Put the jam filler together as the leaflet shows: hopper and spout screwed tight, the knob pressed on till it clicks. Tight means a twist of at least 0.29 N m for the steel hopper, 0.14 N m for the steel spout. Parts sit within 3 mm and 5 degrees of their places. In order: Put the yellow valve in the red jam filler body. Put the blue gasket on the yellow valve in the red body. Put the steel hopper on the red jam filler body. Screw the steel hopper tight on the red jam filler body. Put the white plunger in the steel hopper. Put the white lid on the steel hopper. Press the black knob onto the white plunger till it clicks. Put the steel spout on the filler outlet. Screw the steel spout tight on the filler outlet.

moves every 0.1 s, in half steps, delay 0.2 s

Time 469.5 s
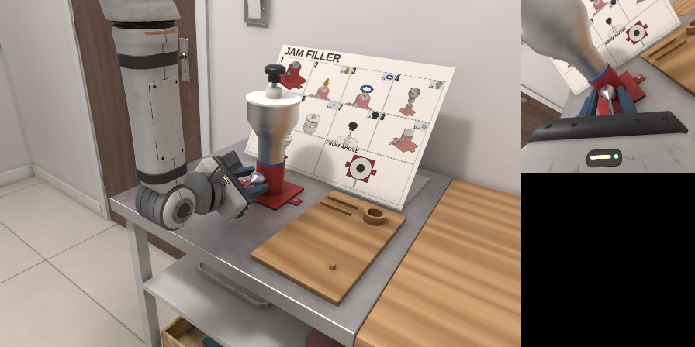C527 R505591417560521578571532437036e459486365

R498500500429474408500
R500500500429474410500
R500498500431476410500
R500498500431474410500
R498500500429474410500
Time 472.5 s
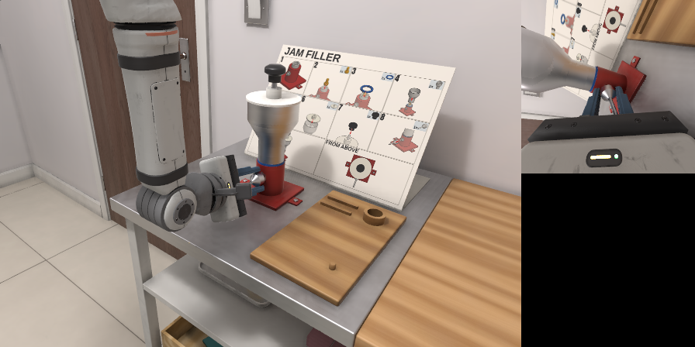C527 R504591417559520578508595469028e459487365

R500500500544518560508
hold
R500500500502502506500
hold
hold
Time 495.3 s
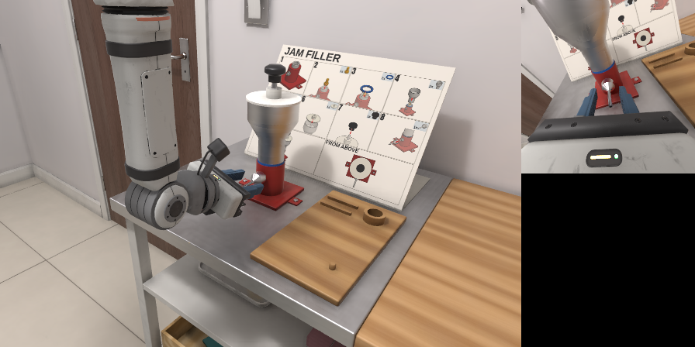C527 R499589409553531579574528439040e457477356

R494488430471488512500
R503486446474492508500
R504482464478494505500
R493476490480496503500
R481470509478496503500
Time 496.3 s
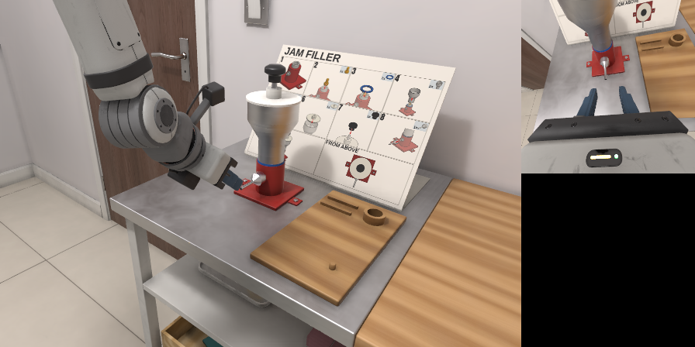C527 R489576394539570560580508440040e429449344

R491478488488500499500
hold
hold
R500500500
hold
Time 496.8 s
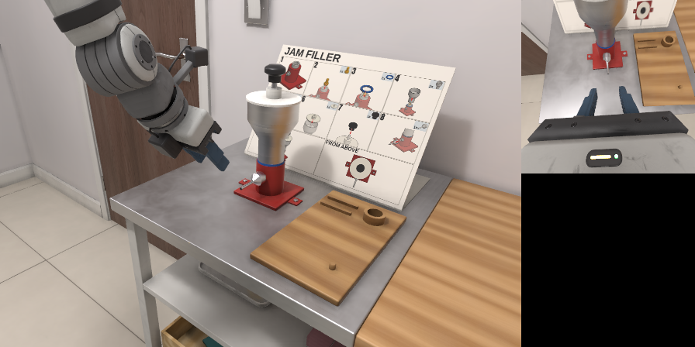C527 R485570391539577551579500439040e421445342

hold
hold
hold
hold
hold
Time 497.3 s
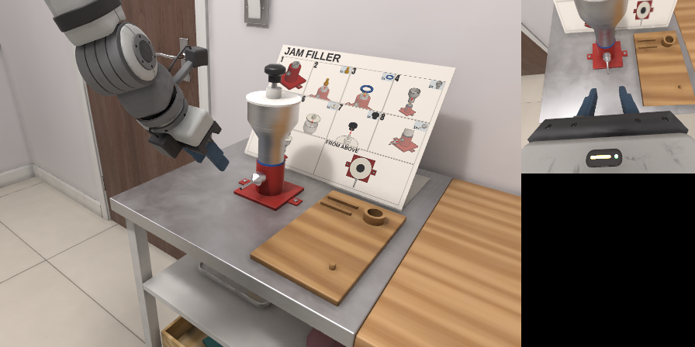C527 R485570391539577551579500439040e421445342

hold
hold
hold
hold
hold
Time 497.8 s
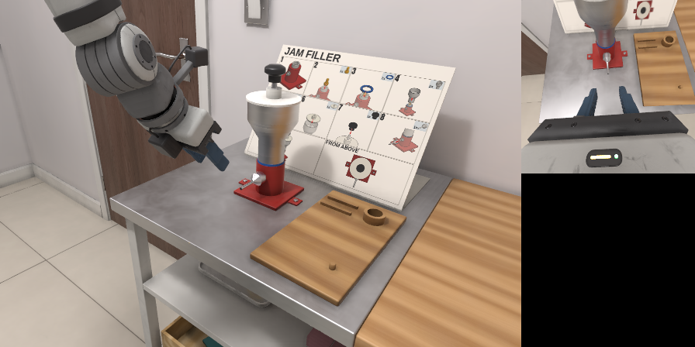C527 R485570391539577551579500439040e421445342

done
